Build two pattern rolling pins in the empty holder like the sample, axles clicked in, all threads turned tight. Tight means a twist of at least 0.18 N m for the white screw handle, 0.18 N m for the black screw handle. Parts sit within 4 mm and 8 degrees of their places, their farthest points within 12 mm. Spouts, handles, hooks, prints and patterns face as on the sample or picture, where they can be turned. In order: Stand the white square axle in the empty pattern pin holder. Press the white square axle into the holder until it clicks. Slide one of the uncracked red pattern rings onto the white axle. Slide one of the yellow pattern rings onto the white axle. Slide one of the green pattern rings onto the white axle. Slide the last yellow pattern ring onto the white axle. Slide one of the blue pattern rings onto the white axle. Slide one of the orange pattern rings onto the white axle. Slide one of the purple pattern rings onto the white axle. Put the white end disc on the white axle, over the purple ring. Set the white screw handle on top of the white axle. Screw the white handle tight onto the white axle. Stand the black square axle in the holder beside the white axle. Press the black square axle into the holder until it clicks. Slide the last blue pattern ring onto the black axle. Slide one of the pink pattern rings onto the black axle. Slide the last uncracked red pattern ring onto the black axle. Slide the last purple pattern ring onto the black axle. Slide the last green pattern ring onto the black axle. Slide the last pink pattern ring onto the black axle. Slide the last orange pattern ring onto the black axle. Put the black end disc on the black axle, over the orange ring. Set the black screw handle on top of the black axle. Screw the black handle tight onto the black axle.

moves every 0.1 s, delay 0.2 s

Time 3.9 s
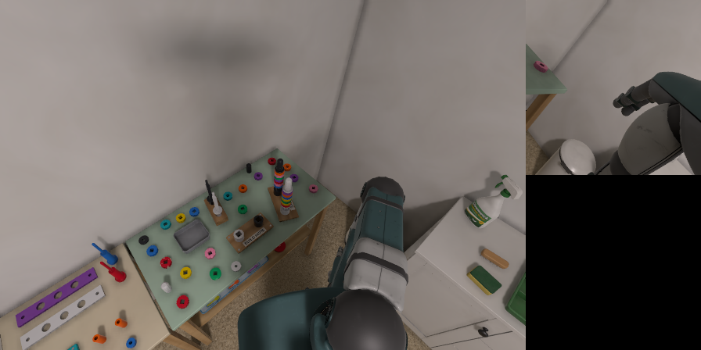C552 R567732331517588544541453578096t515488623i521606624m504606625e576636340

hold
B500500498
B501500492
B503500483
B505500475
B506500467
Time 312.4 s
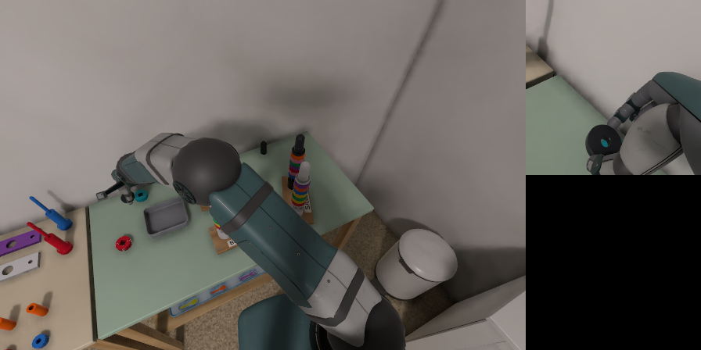C552 R398670364483598488439499579023t515520624i515572625m506545565e487566306

R554481500499506499500t501511498i502489498
R554480500500506499500
R555480500500507499500m500500499
R555481500500508499500
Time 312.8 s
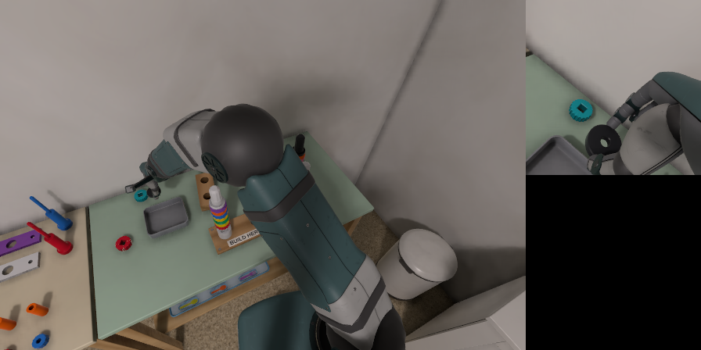C552 R422662363482598489446500584023t515521624i516571626m507545564e501551302

R555480500500508499500
R554479499500508499500
R554479497499508499500
R554478495499508499500
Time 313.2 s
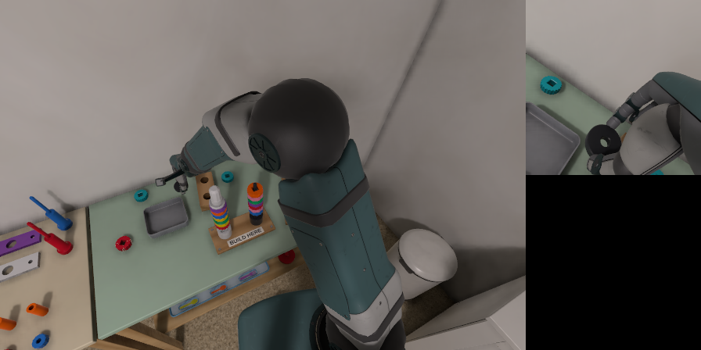C552 R446653363481598491456500590023t515521624i516571626m507545563e516541294

R553477493500508499500
R553476491500509500500
R552475490500509499500
R551475489499509499500
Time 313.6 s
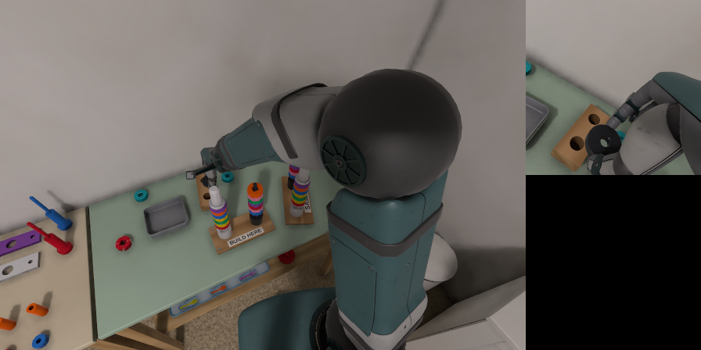C552 R468643360480598494468500595023t515521624i516571626m507545563e531534280

R548477489499509499500
R541485491500508499500
R531495494500506499500
R519505498500504499500
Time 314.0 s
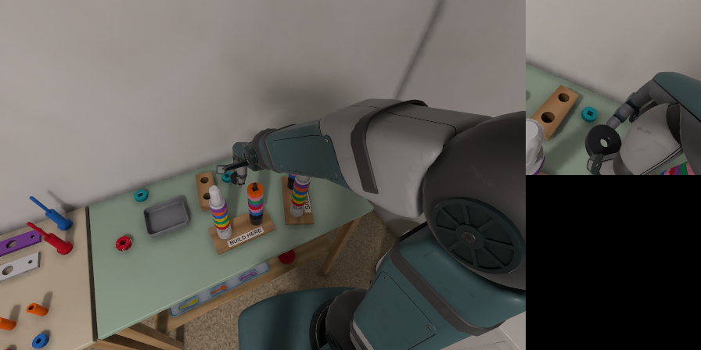C552 R489633354479598496481500598023t515521624i516571626m507545563e542532263

R509510500t501510498i500491498
R503508501t501506499i500494499
Rt501505499i500496499m500500502
hold
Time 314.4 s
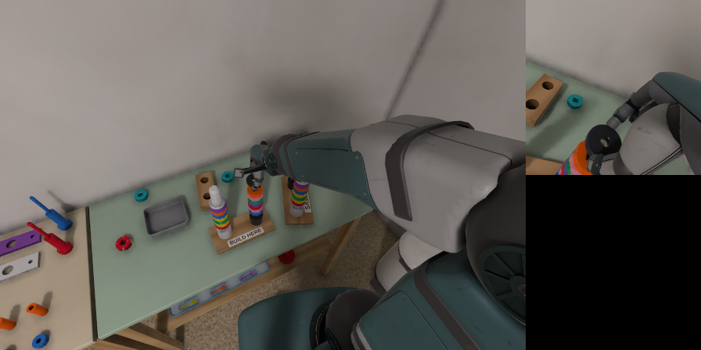C552 R496636353479598497486500599023t515521624i515571626m507545563e542532262

Rm500499503
R500501501i501495499
R500505501
R500510501
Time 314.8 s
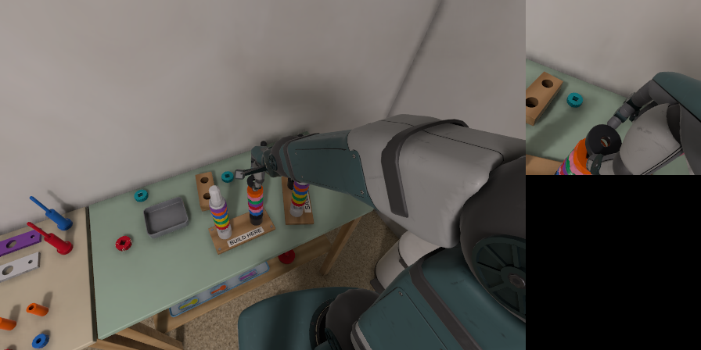C552 R496636353480598497486500599023t516520624i515572625m507544565e542532263

R500513501
R500514500
R500511500
R500507500
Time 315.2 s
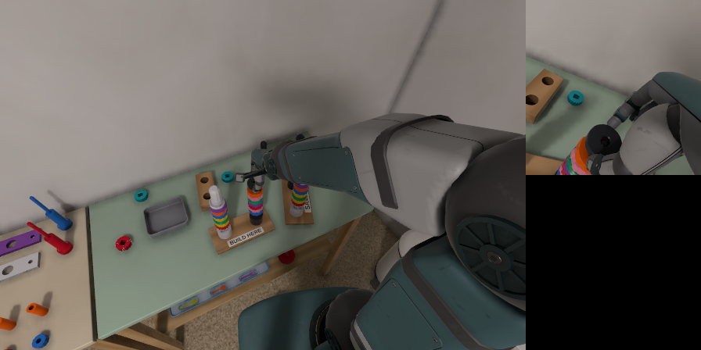C552 R496640354480598497486500599023t516520624i515572625m507544566e540532267

R500504500
R500501500
hold
hold
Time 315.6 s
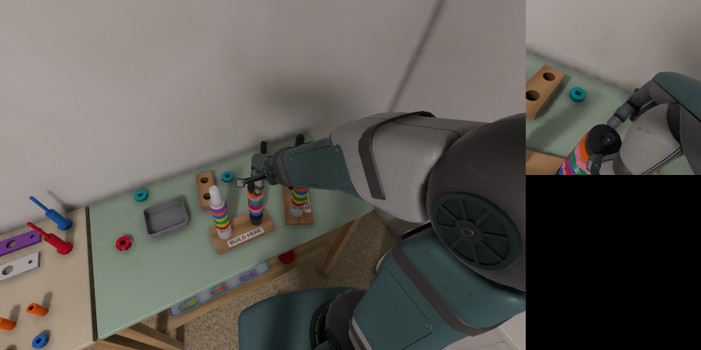C552 R496643353480598497486500599023t516520624i515572625m507544566e540532269

Rt500504500i500496500m500500501
Rt500501500i500499500m500500501
Rt500499500i500501500m500500499
Rt500497500i500503500m500500499
Rt500495500i500505500
Rt500494500i500507500m500500504
Rt500496500i500505500m500500506
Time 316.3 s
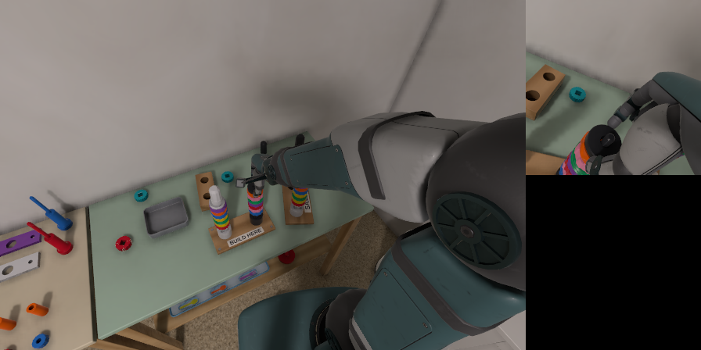C552 R496643353480598497486500599027t515517624i515575626m507544566e540532268

Rm500500506
Rm500500504
Rm500500503
hold
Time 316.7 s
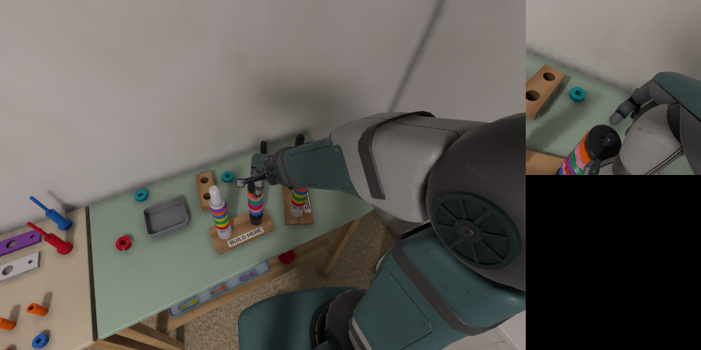C552 R496643353480598497486500599034t515513624i515580625m507543574e540532268

hold
R500493500
R500485501
R499477507500499499500
R497475515501498498500
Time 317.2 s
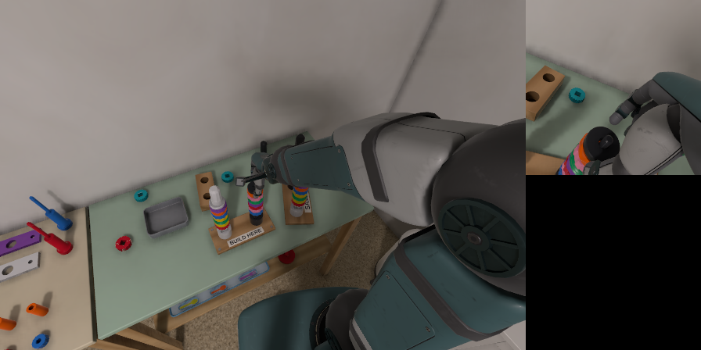C552 R496640354480598497486500599034t515513624i515580625m507544574e541532266

R495486531503496496500
R493503543504494495500
R492523546504494495500
R494537540504495495500
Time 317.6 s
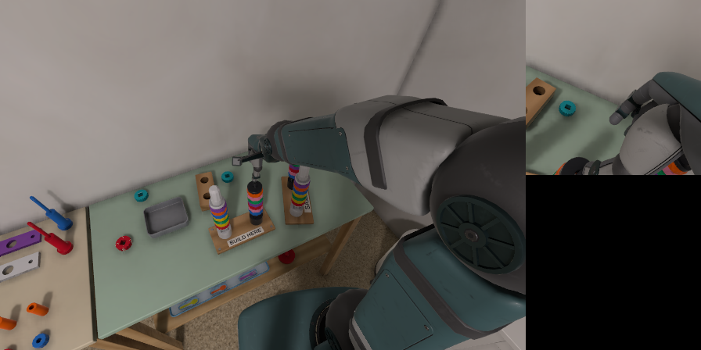C552 R494634366485599500480497598034t515513624i515580625m507544574e538532273

R496547529503496496500
R497553519503497498500
R498553513502498499500
R499549510502498499500
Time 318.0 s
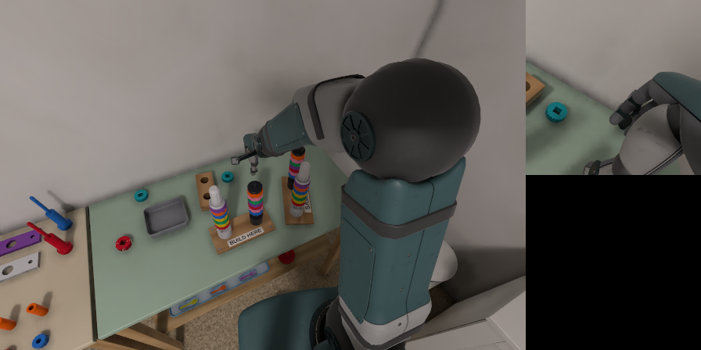C552 R491654380491600503473495596034t515513624i515580625m507544574e529538296

R500536507
R500522504
R501510501
R501503500500500500500
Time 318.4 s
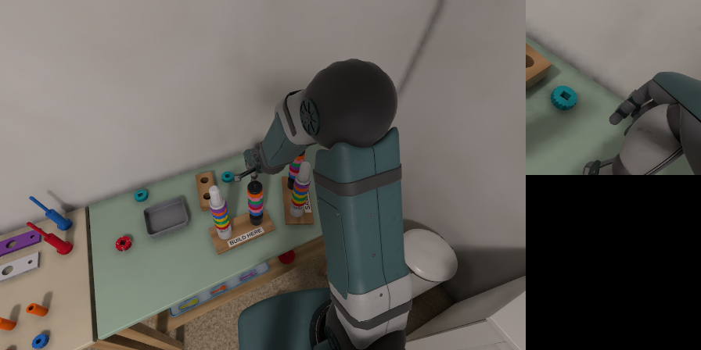C552 R491670383492600504472494596034t515513624i515580625m507544574e524546309

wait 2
Rt500499500i500502500m500500501
Rt500494501i502508501m499501512
Rt500485501i505514501m498512533
Rt500479499i506520499m499541546
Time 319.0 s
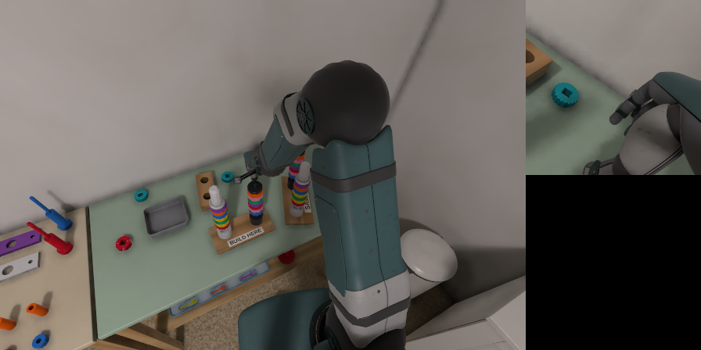C552 R491671383492600504472494596037t515512625i515583626m506543578e524546310

Rt500481498i506518498m501554537
Ri504511498m502549517
Rm502528503
hold
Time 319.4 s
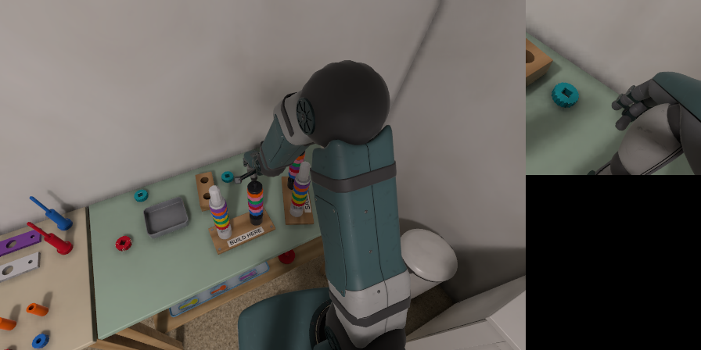C552 R491671383492600504472494596096t515489623i523605624m506594626e524546310

Rm500504499
R500499500
R500496500
R500492500e500492500
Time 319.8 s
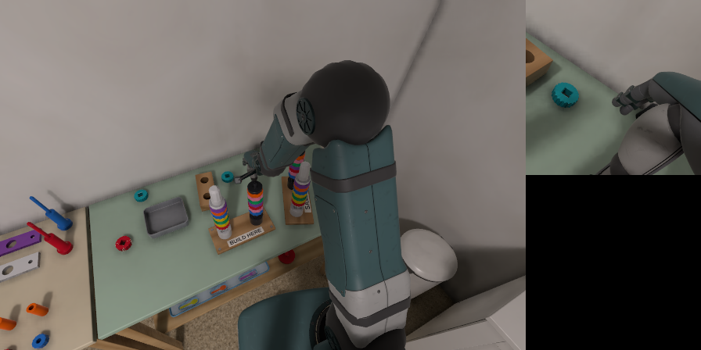C552 R491670383492600504472494596096t515488623i523606624m507606625e524546309

R500488500e499487501
R500485500e499484502
R500482500e500481501
R500478500e500478499
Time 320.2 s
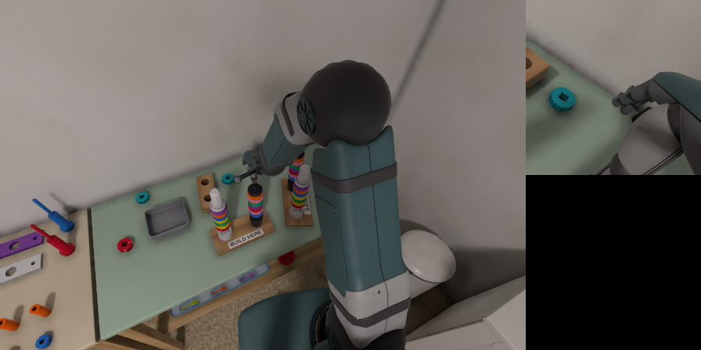C552 R491670383492600504472494596096t515488623i523606624m507606625e524547309

R500475500e501477497
R500474500e501477496
R500478500e501479498
R500480500e500480500
